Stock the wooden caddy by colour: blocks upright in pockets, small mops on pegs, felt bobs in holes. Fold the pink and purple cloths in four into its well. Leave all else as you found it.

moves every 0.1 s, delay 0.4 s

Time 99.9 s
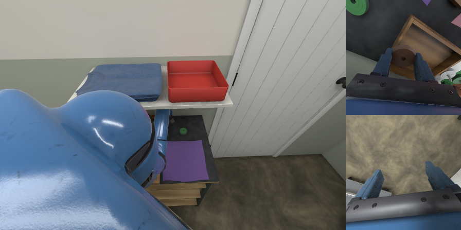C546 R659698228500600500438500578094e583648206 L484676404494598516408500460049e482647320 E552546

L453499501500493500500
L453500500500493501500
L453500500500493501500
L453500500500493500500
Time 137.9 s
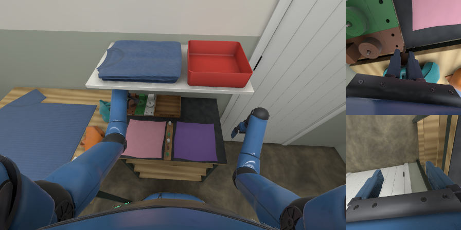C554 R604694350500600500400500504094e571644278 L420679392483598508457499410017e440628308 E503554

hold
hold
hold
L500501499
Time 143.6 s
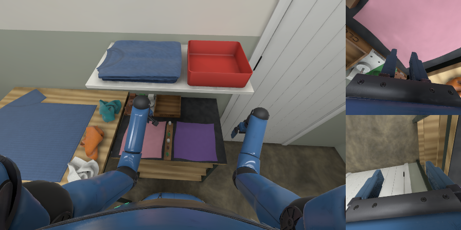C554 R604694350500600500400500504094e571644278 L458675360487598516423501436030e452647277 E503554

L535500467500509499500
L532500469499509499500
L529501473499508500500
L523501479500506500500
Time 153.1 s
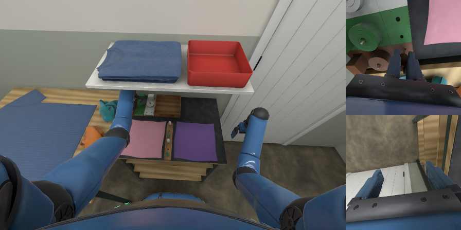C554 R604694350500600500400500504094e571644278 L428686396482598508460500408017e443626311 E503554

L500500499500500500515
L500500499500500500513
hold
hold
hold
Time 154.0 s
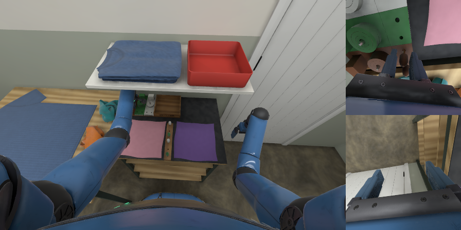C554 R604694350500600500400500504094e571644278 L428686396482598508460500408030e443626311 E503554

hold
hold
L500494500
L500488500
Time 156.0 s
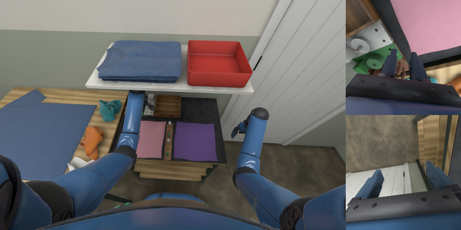C554 R604694350500600500400500504094e571644278 L449675380485598513437501423030e451638297 E503554

L536500473499511500500
L536500473499511500500
L535501473500511500500
L535501474500511499500
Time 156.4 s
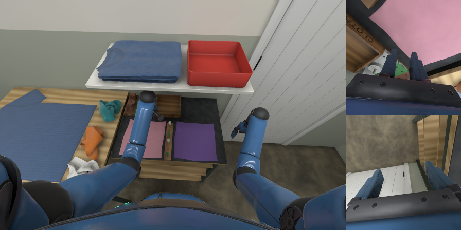C554 R604694350500600500400500504094e571644278 L467676368488598516420500440030e456644285 E503554

L532501476500510499500
L529500478500509500500
L522500483499507500500
L516500488499505500500
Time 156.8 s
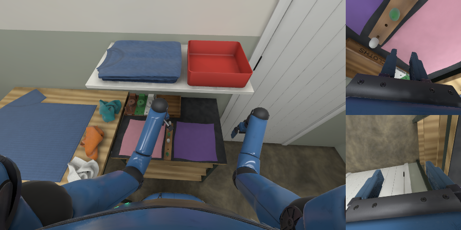C554 R604694350500600500400500504094e571644278 L480676357490598518412500452030e459646278 E503554

L508500494
L502500498500501499500
hold
hold
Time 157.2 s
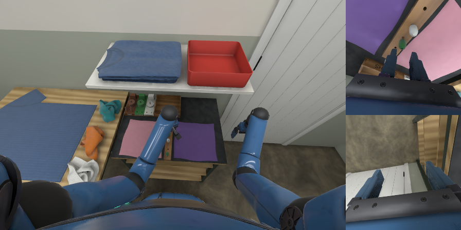C554 R604694350500600500400500504094e571644278 L492676349492598518407500464030e461647273 E503554

L500502500
L500505500
L500508500
L500510500
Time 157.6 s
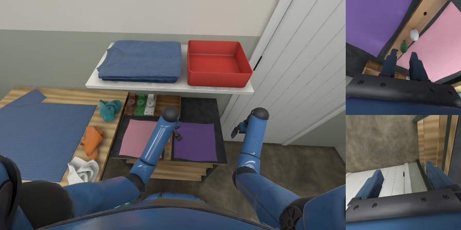C554 R604694350500600500400500504094e571644278 L493676348493598518406500465030e461648272 E503554

L500511499
L500512499
L500512499
L500511500
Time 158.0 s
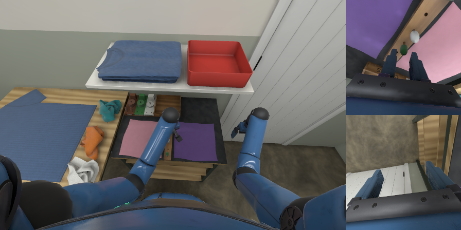C554 R604694350500600500400500504094e571644278 L493679348493598518406500465030e460648271 E503554

L500509500
L500506500
hold
hold
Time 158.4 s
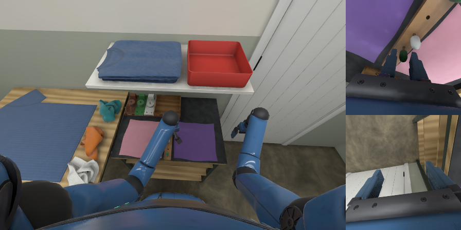C554 R604694350500600500400500504094e571644278 L493684348493598518406500465030e460648270 E503554

hold
L500500500500500500496
hold
L500499500500500500496
L500499500500500500496
hold
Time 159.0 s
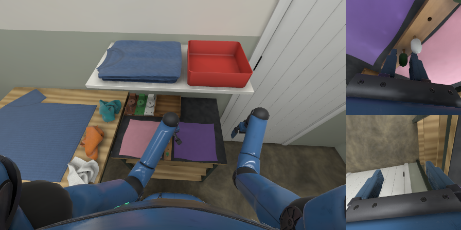C554 R604694350500600500400500504094e571644278 L493686348493598518406500465030e460649269 E503554

L500500499500500500496
L500500499500500500496
hold
L500500500500500500496
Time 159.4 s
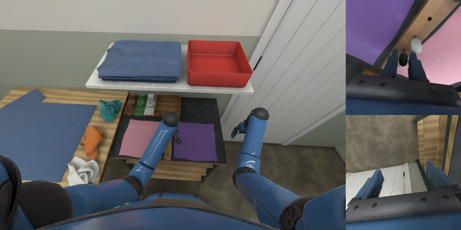C554 R604694350500600500400500504094e571644278 L493686348493598518406500465026e460649270 E503554

hold
L500499500500500500496
hold
L500500500500500500496
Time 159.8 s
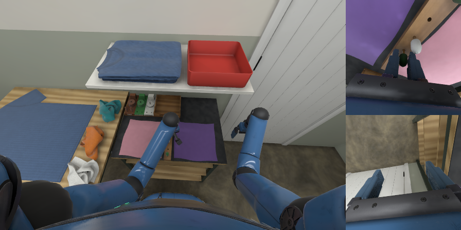C554 R604694350500600500400500504094e571644278 L493686348493598518406500465021e460649269 E503554

L500500500
L500500500500500500505
hold
hold
hold
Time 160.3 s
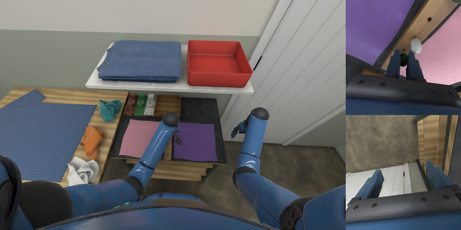C554 R604694350500600500400500504094e571644278 L493686348493598518406500465018e460649269 E503554

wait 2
L500497500
L500494500
L500491500
L500490500
L500489500
L500490500
L500491500
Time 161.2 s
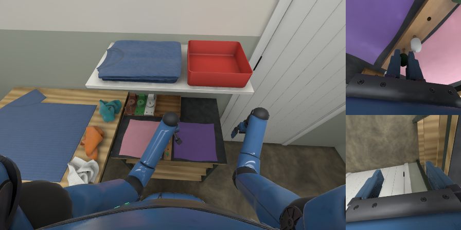C554 R604694350500600500400500504094e571644278 L493685348493598518406500465017e460648270 E503554

L499493500
L492495501
L484497502
L476499505500499500500
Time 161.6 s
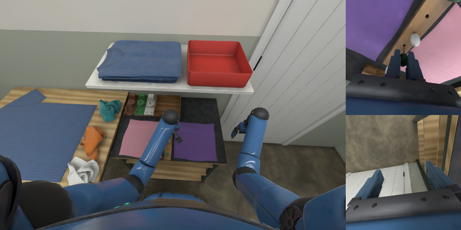C554 R604694350500600500400500504094e571644278 L493681348493598518406500465017e460648271 E503554

L470500509500497501500
L466500516500492501500
L464500523500488500500
L465501526500486500500
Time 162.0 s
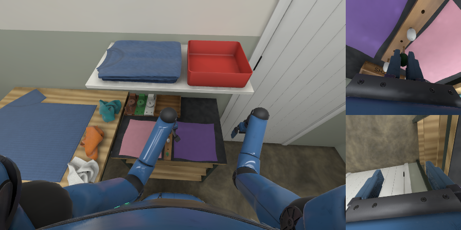C554 R604694350500600500400500504094e571644278 L490678348493598518406500465017e459648271 E503554

L466500527501486501500
L465500527501486501500
L466500527500486500500
L466500526500486500500
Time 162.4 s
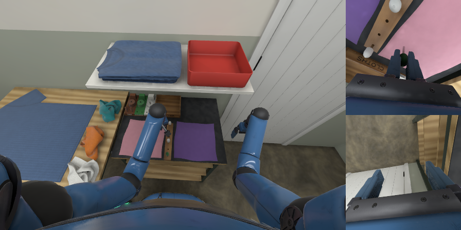C554 R604694350500600500400500504094e571644278 L476679355491598517411500455017e456648274 E503554

L466501527501486500500
L466501527501486500500
L467500527500485501500
L472500528500485501500
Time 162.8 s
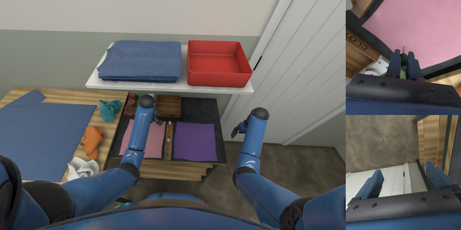C554 R604694350500600500400500504094e571644278 L460679367488598515422500437017e454645283 E503554

L478501530501485500500
L483502529501485500500
L488502526501487500500
L494503521501492500500
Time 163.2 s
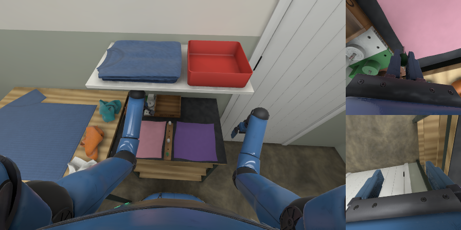C554 R604694350500600500400500504094e571644278 L445680379484598511438499421017e450639294 E503554

L499504515500497500500
L500502508500499500500
hold
hold
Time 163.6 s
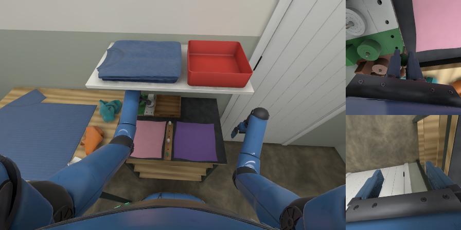C554 R604694350500600500400500504094e571644278 L437681391482598508457500410017e447630306 E503554

hold
L501501500
L501502500
L500502500
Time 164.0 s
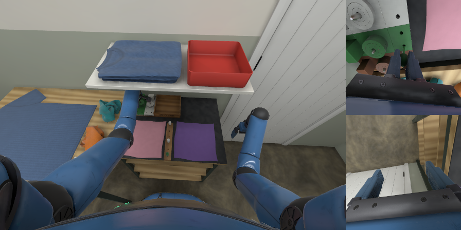C554 R604694350500600500400500504094e571644278 L436682395482598507460500408017e447626311 E503554

hold
L500502500
L500503500
L500504500
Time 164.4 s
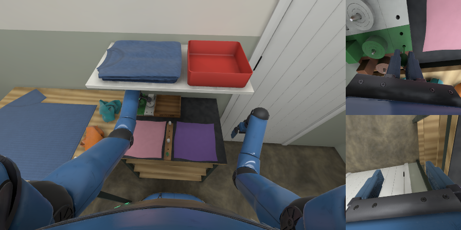C554 R604694350500600500400500504094e571644278 L437682395482598508460500408017e447626311 E503554

L500504499
L500504500
L500504500
L500504500
